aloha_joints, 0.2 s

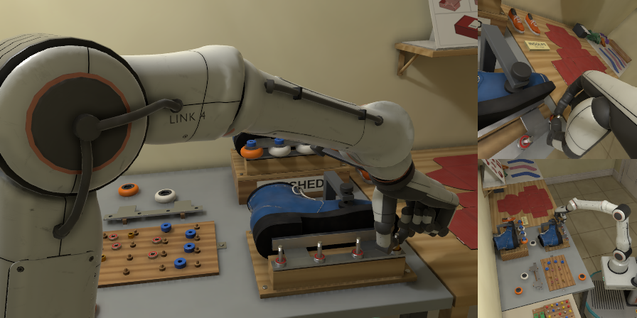R joints 40 9 103 -12 35 -4, 550 -386 74, 1 0 -100, 74 -67 1, 0, tips 25 51 155, 27 78 157, 9 64 89, -15 61 79, -31 60 72. Torso joints 318. Base. Camera -110 -239 516, 90 20 -38, 19 -98 -5
[0.693, 0.151, 1.805, -0.209, 0.618, -0.078, 0.00, 0.025, 0.051, 0.155, 0.027, 0.078, 0.157, 0.009, 0.064, 0.089, -0.015, 0.061, 0.079, -0.031, 0.060, 0.072, 0.318, 0.000, 0.000, 0.000]

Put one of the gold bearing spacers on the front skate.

[0.693, 0.152, 1.806, -0.211, 0.616, -0.076, 0.00, 0.025, 0.050, 0.155, 0.027, 0.079, 0.157, 0.009, 0.064, 0.089, -0.015, 0.062, 0.079, -0.031, 0.060, 0.072, 0.318, 0.000, 0.000, 0.000]
